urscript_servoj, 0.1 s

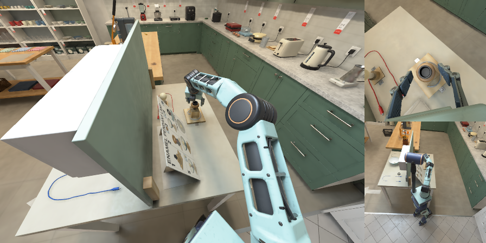R joints -45 62 33 52 -54 53 52, 495 637 137, 42 25 -87, 50 -87 -1, 80. Torso joints 394. Base. Head 48 47. Camera -26 195 670, 46 51 -73, 74 -67 0
servoj([-0.7793, 1.0754, 0.5789, 0.9073, -0.9357, 0.9179, 0.9148])
rq_move(107)
set_torso([0.394])
set_base([0.000, 0.000, 0.0000])
set_head([0.8371, 0.8213])

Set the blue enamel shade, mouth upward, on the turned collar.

servoj([-0.7592, 1.0142, 0.5937, 0.9410, -0.9076, 0.9533, 0.8948])
rq_move(143)
set_head([0.8355, 0.8215])
